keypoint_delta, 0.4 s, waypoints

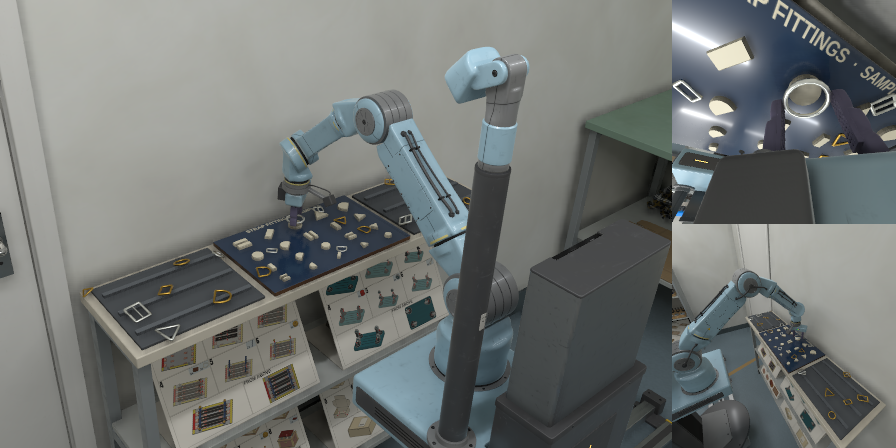R -75 964 1647, -6 100 1, 19 0 98, 47. Base. Camera 1847, 2 51 86, 100 -3 0

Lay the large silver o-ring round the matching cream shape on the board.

R499505500502500509498500490
